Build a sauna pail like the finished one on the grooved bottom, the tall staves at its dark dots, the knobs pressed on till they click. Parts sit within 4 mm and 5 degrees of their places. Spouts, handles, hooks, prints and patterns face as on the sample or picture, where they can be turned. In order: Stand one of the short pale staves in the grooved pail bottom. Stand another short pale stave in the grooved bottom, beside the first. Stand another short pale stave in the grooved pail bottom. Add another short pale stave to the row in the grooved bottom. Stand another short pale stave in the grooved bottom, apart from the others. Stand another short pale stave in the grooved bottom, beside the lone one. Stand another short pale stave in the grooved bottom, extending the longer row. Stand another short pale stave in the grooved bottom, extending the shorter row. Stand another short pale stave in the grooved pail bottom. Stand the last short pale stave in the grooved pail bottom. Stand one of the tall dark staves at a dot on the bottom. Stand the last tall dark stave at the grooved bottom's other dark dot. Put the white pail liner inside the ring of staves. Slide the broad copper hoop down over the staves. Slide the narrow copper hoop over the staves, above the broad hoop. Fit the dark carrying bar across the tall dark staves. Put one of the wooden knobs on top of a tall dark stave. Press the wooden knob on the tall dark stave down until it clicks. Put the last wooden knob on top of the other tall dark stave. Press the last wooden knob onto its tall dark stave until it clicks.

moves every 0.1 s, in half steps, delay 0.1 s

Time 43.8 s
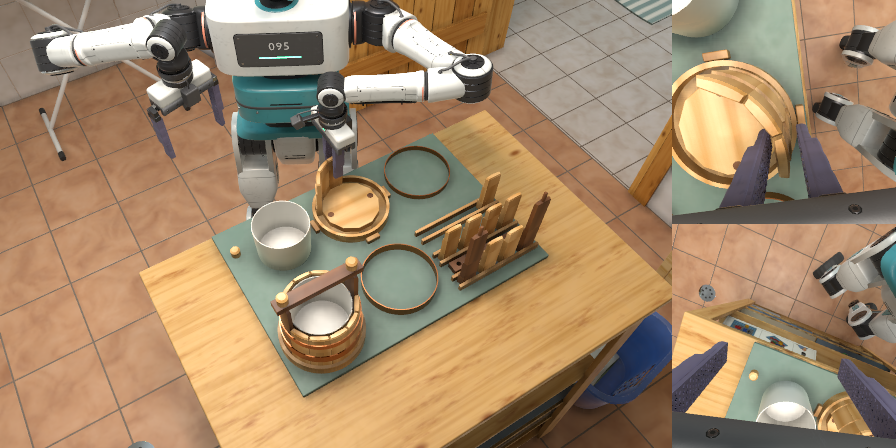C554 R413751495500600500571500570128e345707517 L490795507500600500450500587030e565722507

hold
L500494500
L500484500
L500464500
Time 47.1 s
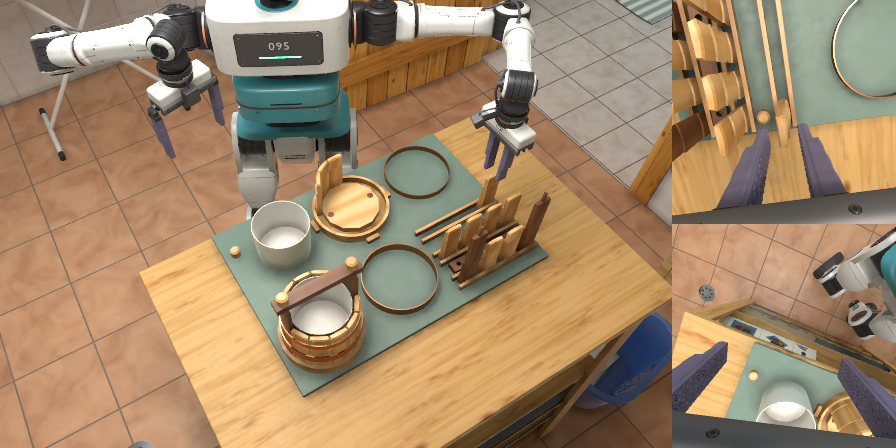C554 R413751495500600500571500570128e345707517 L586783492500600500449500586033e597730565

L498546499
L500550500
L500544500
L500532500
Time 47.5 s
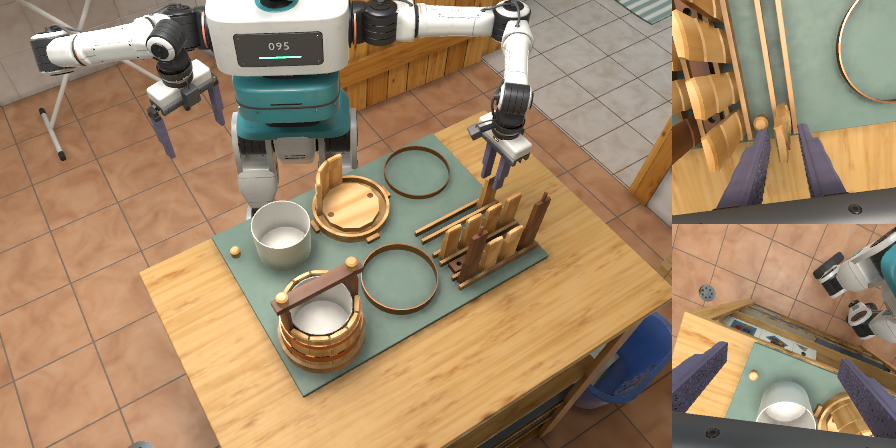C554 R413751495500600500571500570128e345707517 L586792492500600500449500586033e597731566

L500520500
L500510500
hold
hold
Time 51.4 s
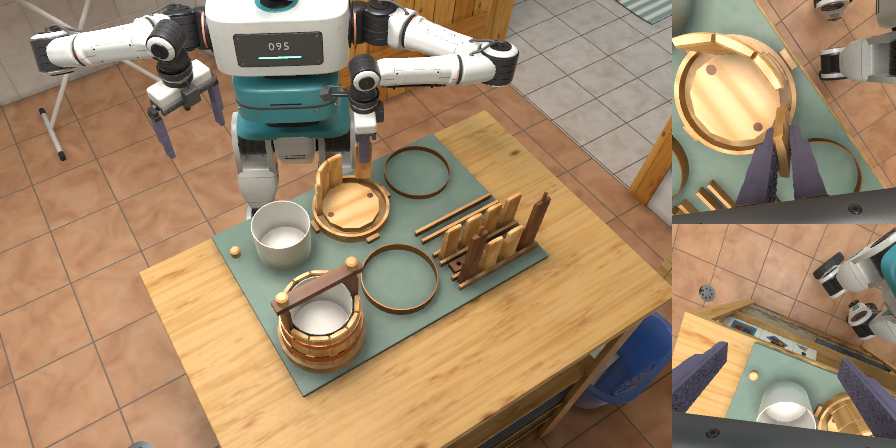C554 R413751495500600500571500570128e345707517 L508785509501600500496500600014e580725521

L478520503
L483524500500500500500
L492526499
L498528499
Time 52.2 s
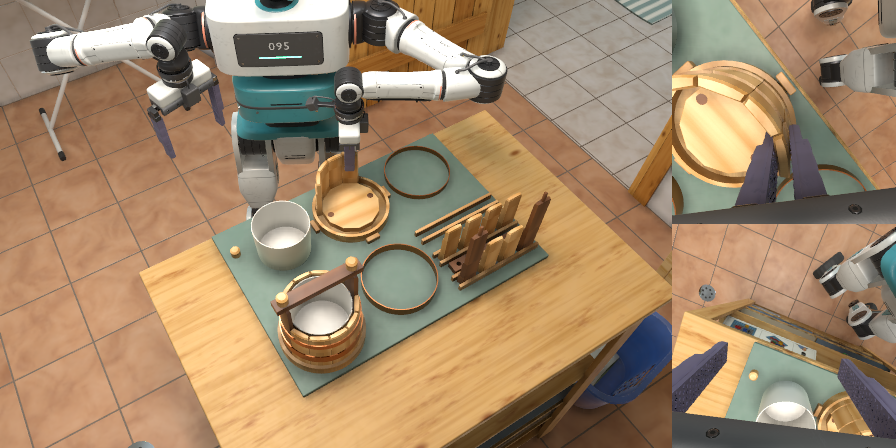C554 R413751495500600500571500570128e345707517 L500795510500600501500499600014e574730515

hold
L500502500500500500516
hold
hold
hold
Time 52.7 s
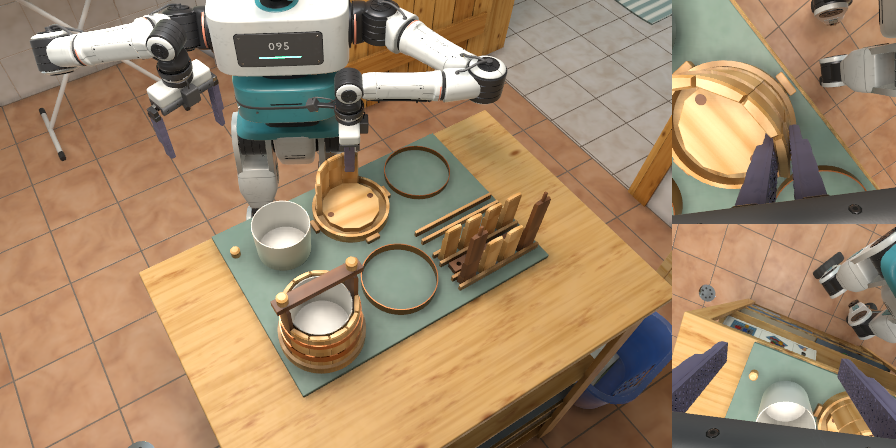C554 R413751495500600500571500570128e345707517 L500795510500600501499499600020e575730515

hold
hold
L500494500
L501482498
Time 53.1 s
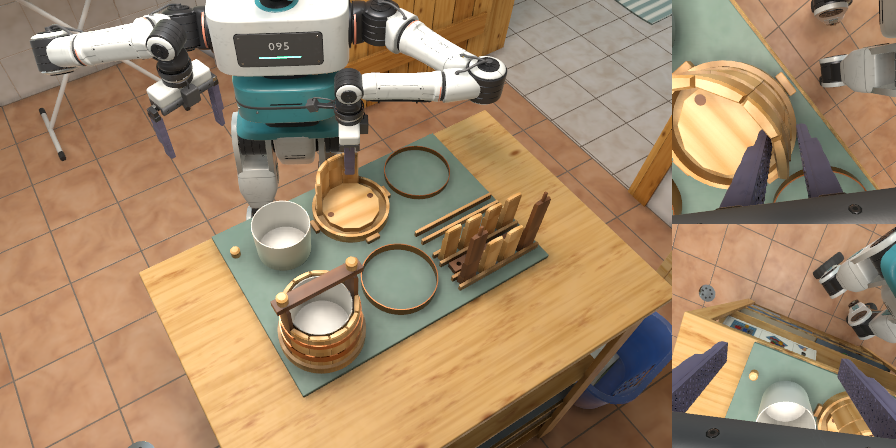C554 R413751495500600500571500570128e345707517 L500795510500600501500499600030e575730515

L501464498
L500444500e499462502
L503438499
L509446493500498500500
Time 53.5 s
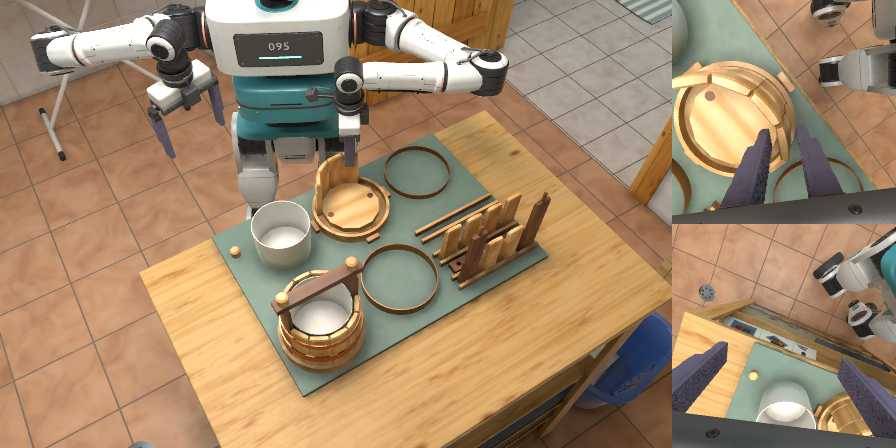C554 R413751495500600500571500570128e345707517 L500788510500600501500499600030e574725515

L523466478500494500503
L539486461500490500500
L556496446500486500500
L571500432500482500500
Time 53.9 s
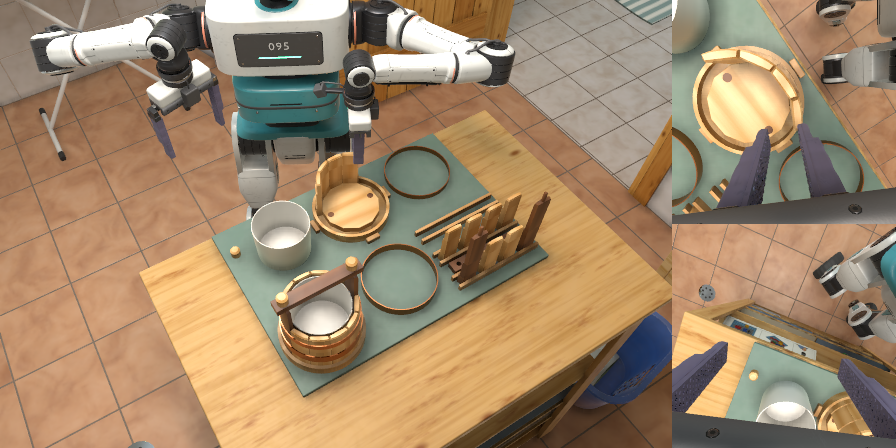C554 R413751495500600500571500570128e345707517 L505779505500600500495500600033e578722519

L579500422500478500500
L582500421501478498500
L582502419499478497500
L582502419498478499500
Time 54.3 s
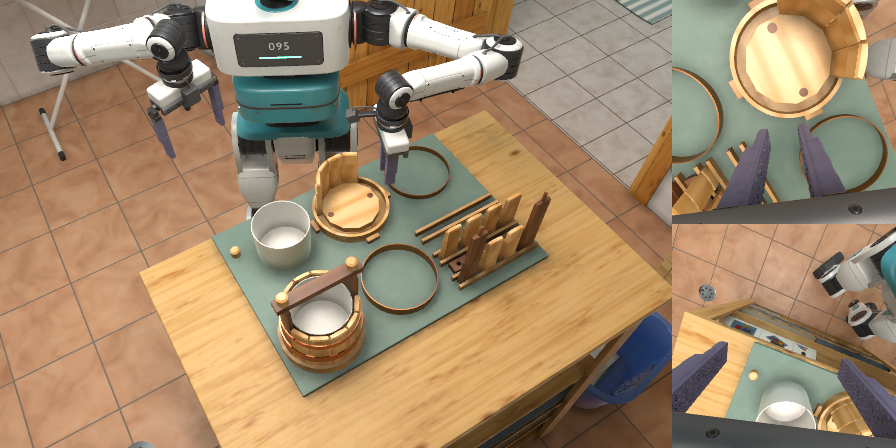C554 R413751495500600500571500570128e345707517 L524779487499600502478498597033e585725527

L582500419498478499500
L582500419497480497500e497492497
L580500420497480497500e494494492
L576498423498480499500e488498481
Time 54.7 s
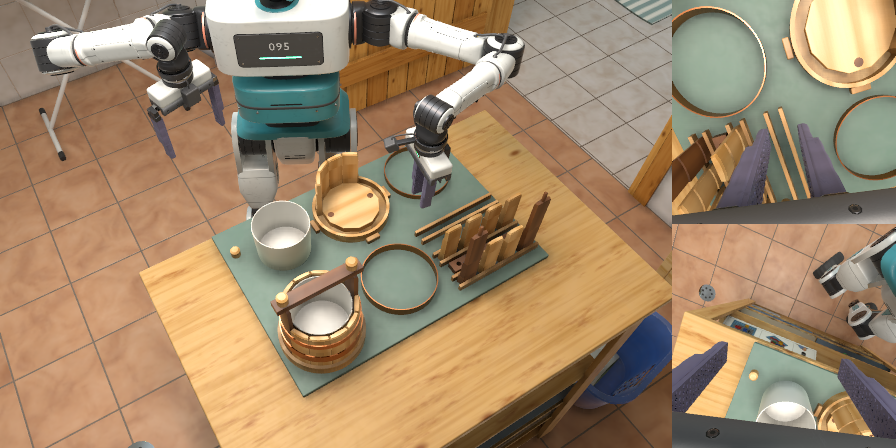C554 R413751495500600500571500570128e345707517 L540779471499600501464499593033e586726529

L569502433498482499500
L554504445497486497500
L535506462499490497500
L516514478
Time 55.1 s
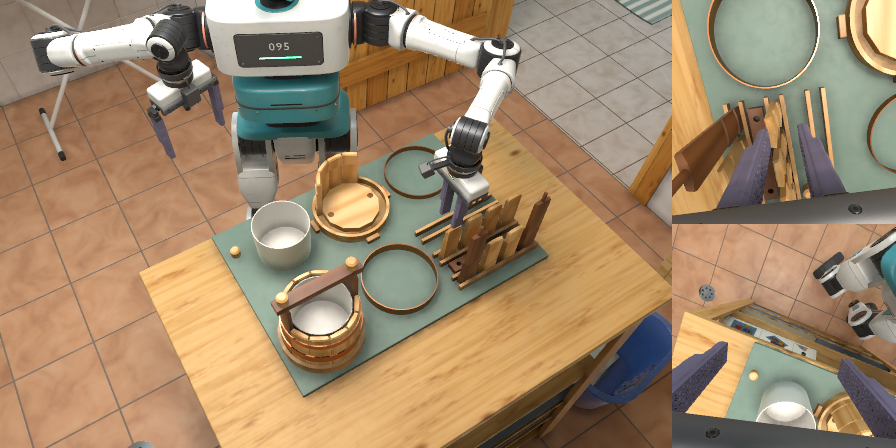C554 R413751495500600500571500570128e345707517 L556780456499600501451499587033e583726525

L505514491
hold
L500502500498500499500
L500500500
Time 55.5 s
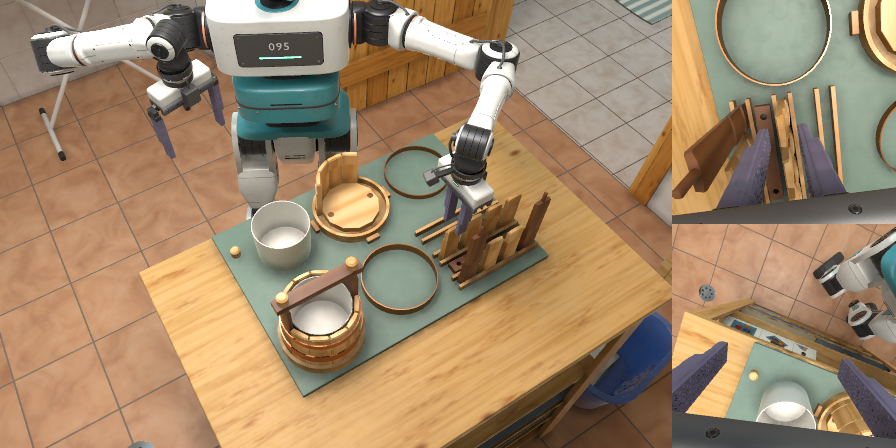C554 R413751495500600500571500570128e345707517 L558782454500600501450499586033e582726524

hold
L500504500
L498512499
L500526500
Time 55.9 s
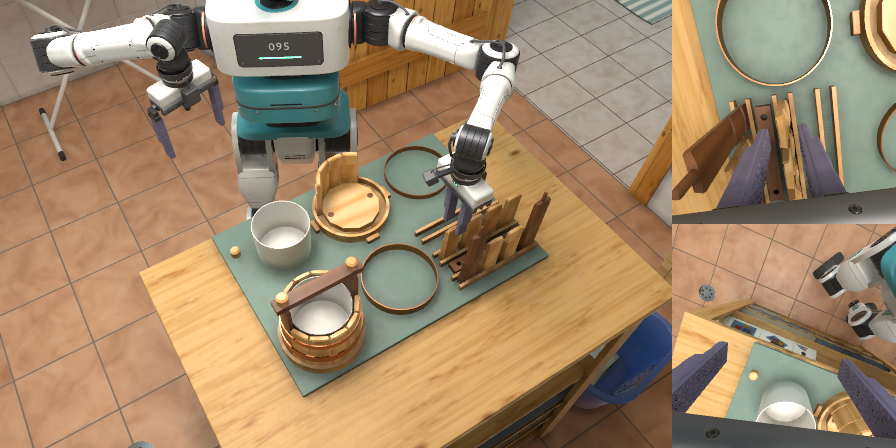C554 R413751495500600500571500570128e345707517 L558783454500600500450500586033e582726524

L501542498
L501550498
L500548500
L499538502
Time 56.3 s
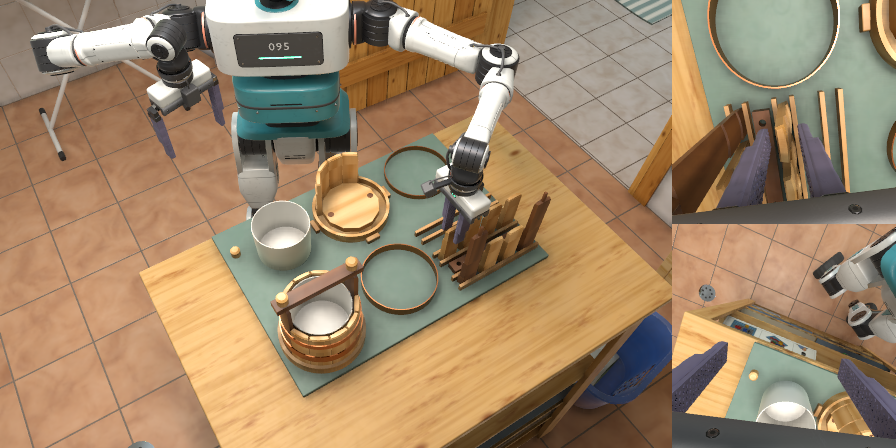C554 R413751495500600500571500570128e345707517 L558792454500600500450500586033e583729524

L500526500
L500516500
hold
hold
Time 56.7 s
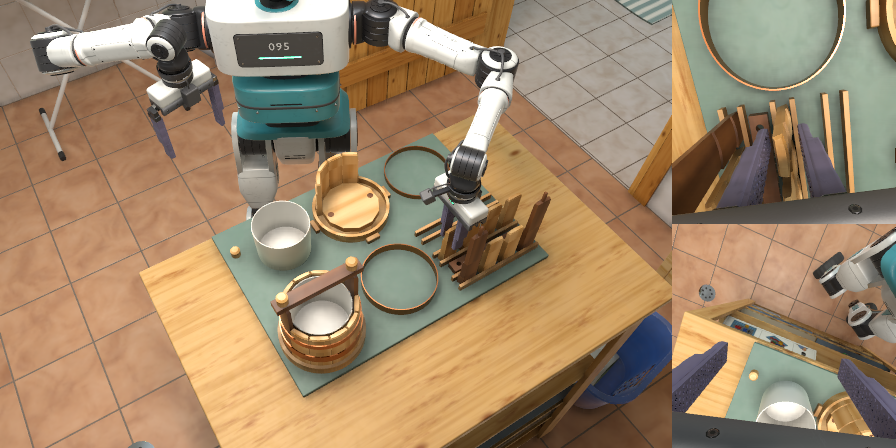C554 R413751495500600500571500570128e345707517 L558797454500600500450500586033e583732525

L500500500500500500467
hold
hold
hold
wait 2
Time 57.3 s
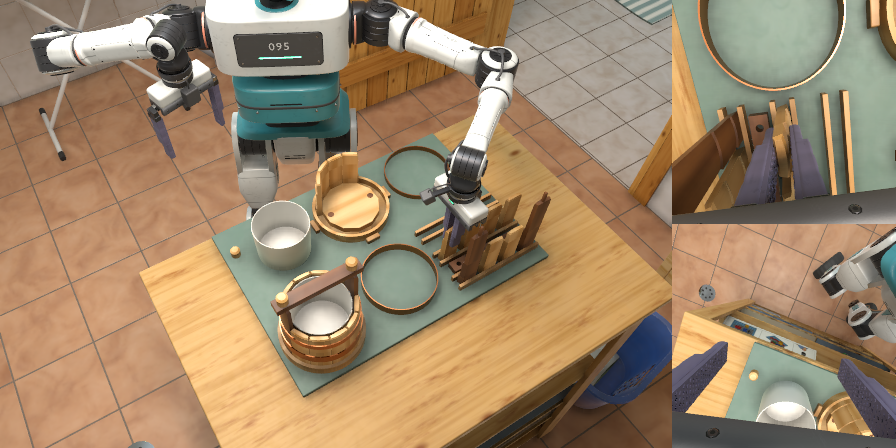C554 R413751495500600500571500570128e345707517 L558797454500600500450500586014e583732525

hold
L500492500
L500484500
L500474500
L501466498
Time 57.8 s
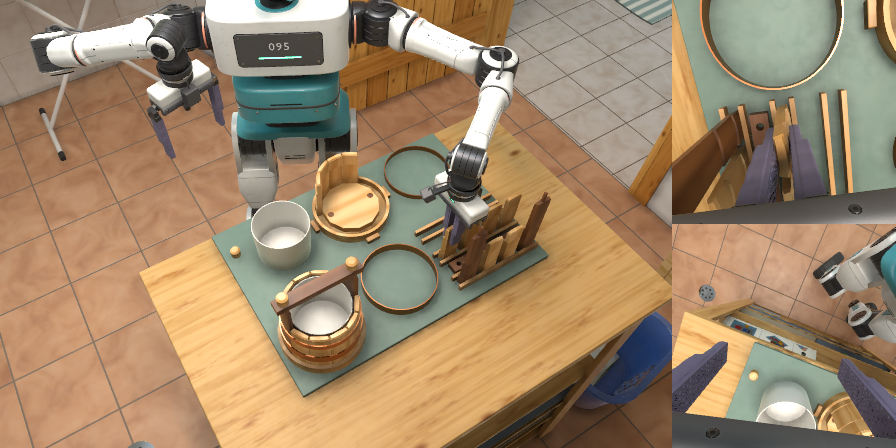C554 R413751495500600500571500570128e345707517 L558796454500600500450500586014e583731525

L500470500
L498480499
L500490500
hold
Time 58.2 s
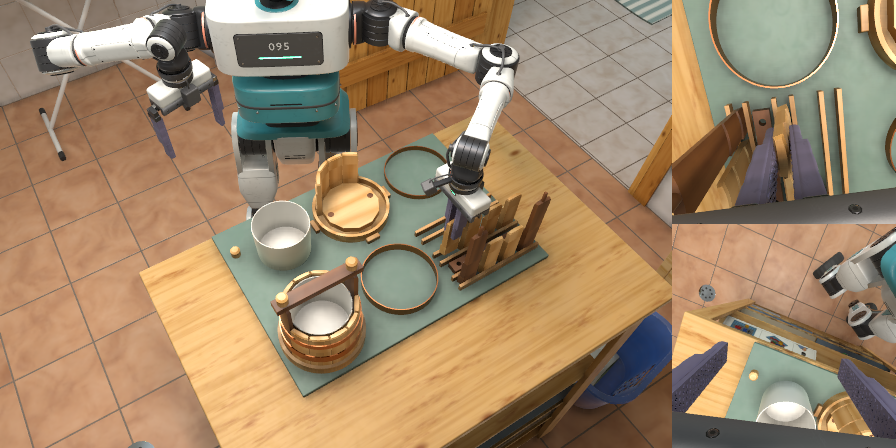C554 R413751495500600500571500570128e345707517 L558789454500600500450500586014e583729524

hold
hold
L497490501500498500500
L495480502500494500500
L484480503500486500500
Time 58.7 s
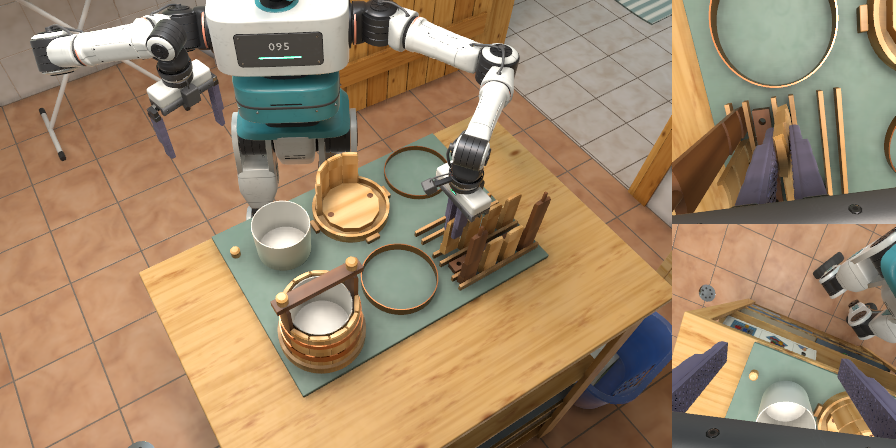C554 R413751495500600500571500570128e345707517 L558788454500600500449500586014e583729524

L470486506500476500500
L455494512500462500500
L443498518500448500500e496494494
L426500522500434500500e493492491
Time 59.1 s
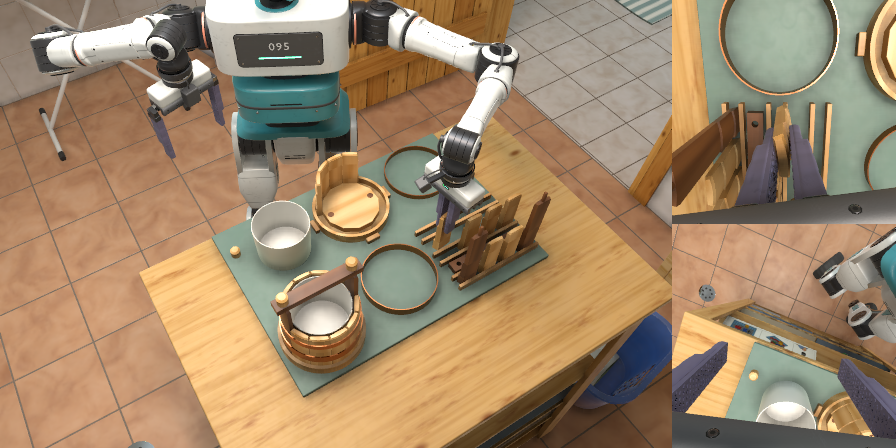C554 R413751495500600500571500570128e345707517 L551785455500600500434500575014e582728523

L413500524502424501500
L406500526501416503500
L401500528499412502500
L400500530500410500500
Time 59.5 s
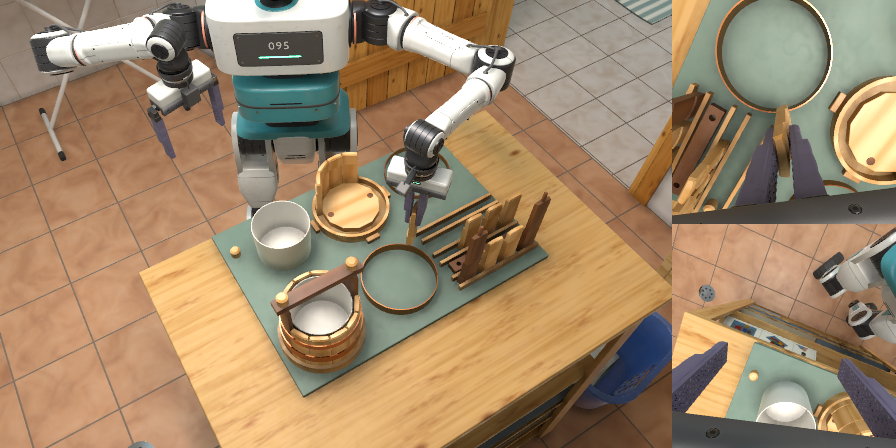C554 R413752495500600500571500570128e345707517 L533785461500600500404500528014e579727519

L401500528502410501500
L403500527501410503500e462488465
L408500526499412502500
L417500525499422502500
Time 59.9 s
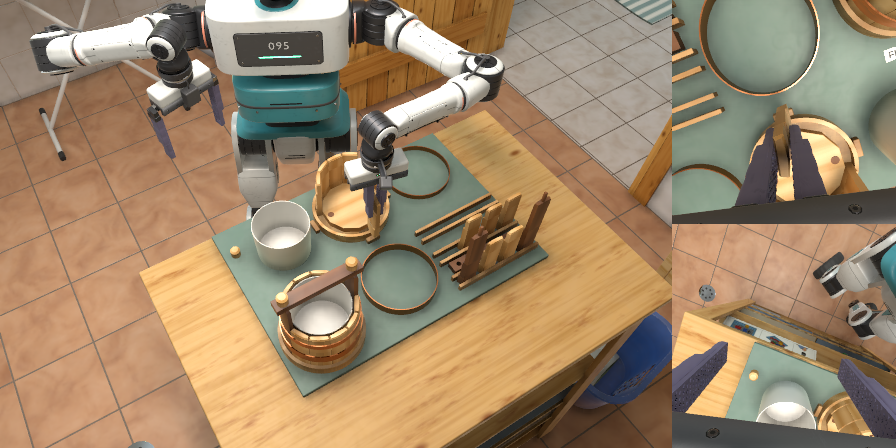C554 R413752495500600500571500570128e345707517 L511785467500600500408500461014e571726511

L427500520499434502500
L441500515500448500500
L455500512502460501500
L471506509501472503500
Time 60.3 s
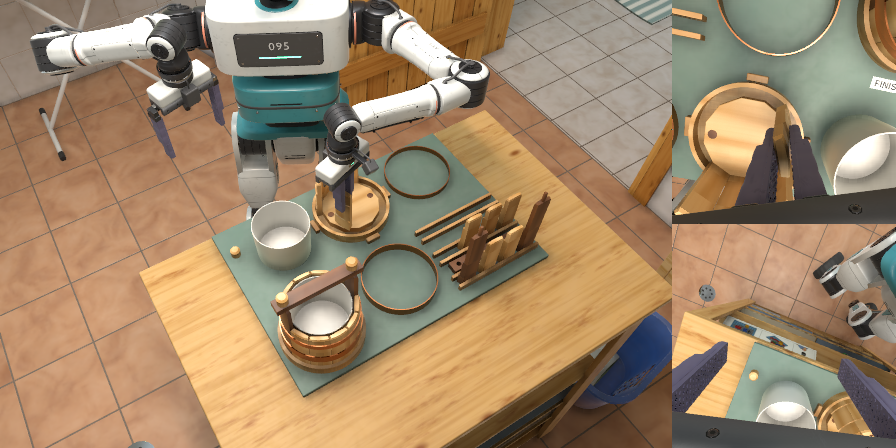C554 R413751495500600500571500570128e345707517 L496785471500600499436499423014e562724505

L485514505499486502500
L495522502500494500500
L500526500
L501526498
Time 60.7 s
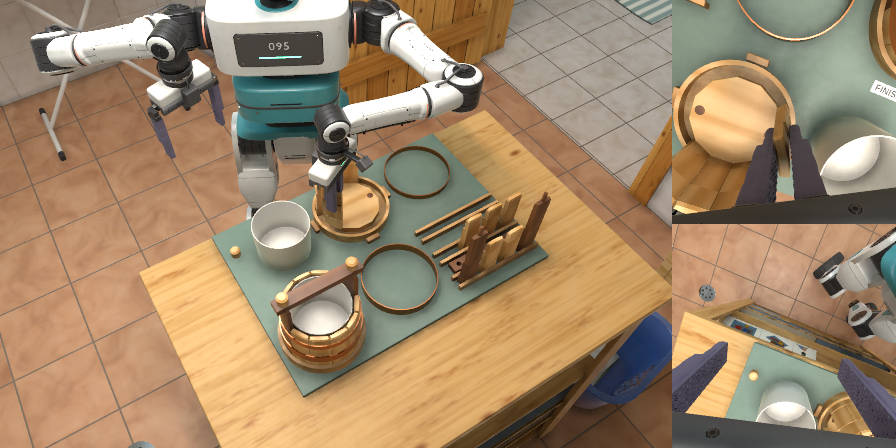C554 R413751495500600500571500570128e345707517 L490788473499600500451499413014e559725503

L500526500
L502524501
L500520500
L500512500
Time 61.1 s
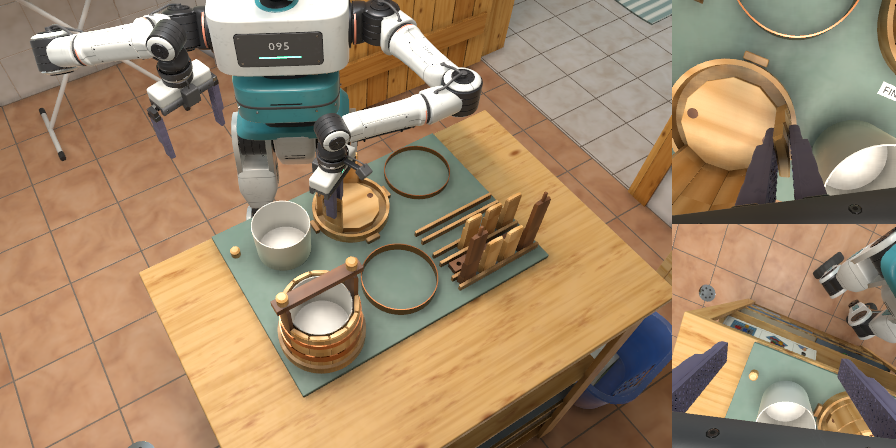C554 R413751495500600500571500570128e345707517 L490793473499600500451499413014e560728503

hold
hold
L500502500500500500516
hold
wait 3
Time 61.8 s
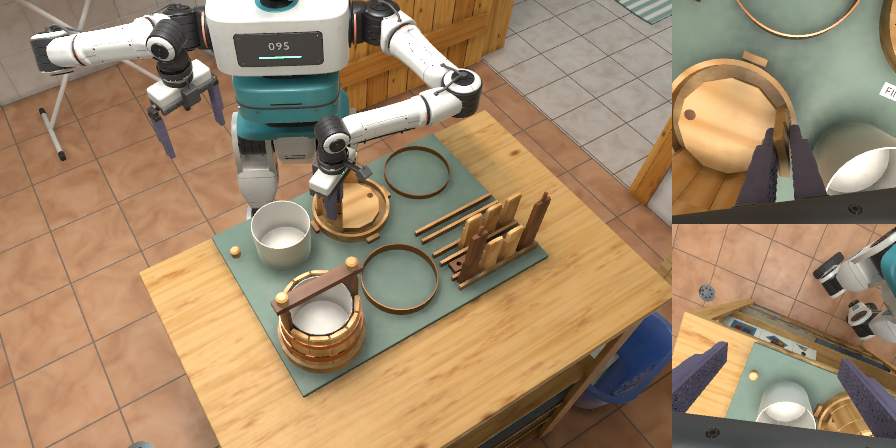C554 R413751495500600500571500570128e345707517 L490795473499600499451499413014e560729503

hold
L500492500
L500480500
L503460499
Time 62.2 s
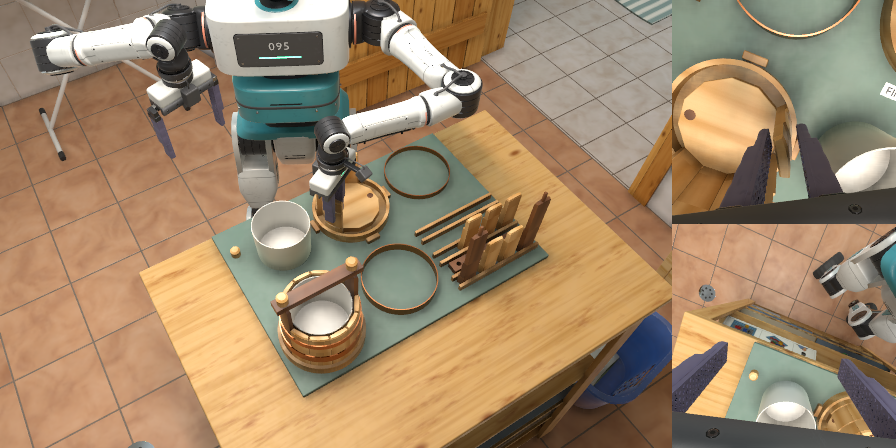C554 R413751495500600500571500570128e345707517 L490795473499600499451499413030e560729503

L504436499
L516434497500494500503
L536452494500486500500
L563472491500476500500
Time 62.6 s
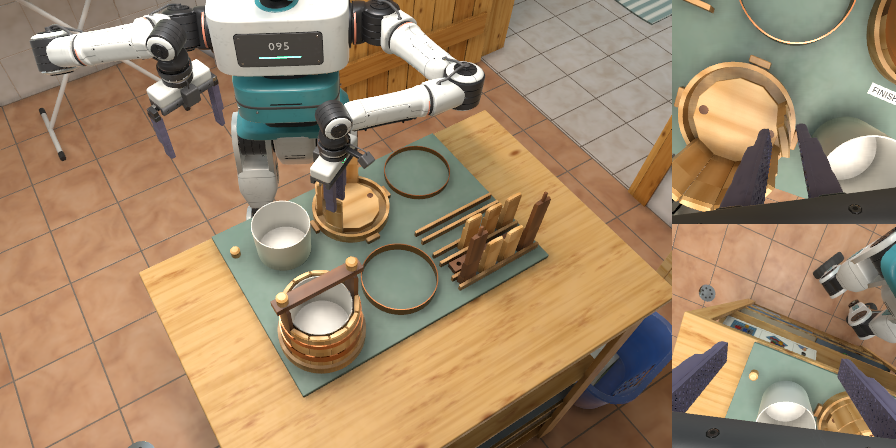C554 R413751495500600500571500570128e345707517 L492783473499600499452499412030e560723504

L589488487501466498500
L607498485501460498500
L617500482500456500500e561502556
L621502482500454500500e556498558
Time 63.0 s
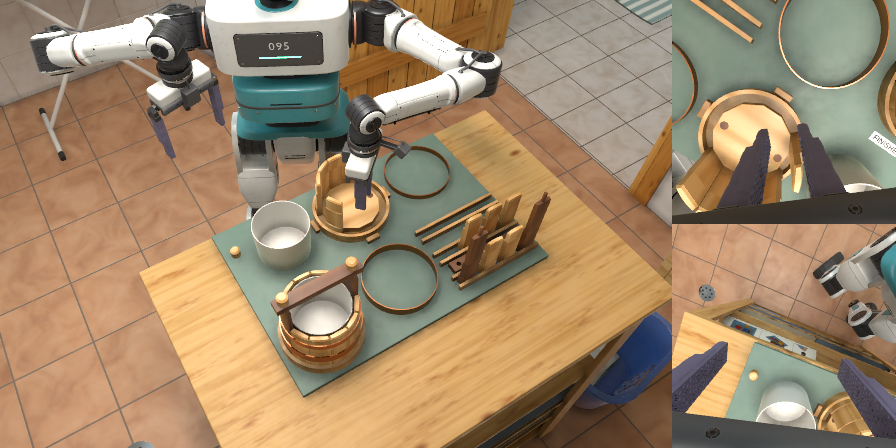C554 R413751495500600500571500570128e345707517 L510779470500600499475499403033e572723513

L623500483501454498500
L621500482501454498500
L621500482500456500500
L619500481500456500500
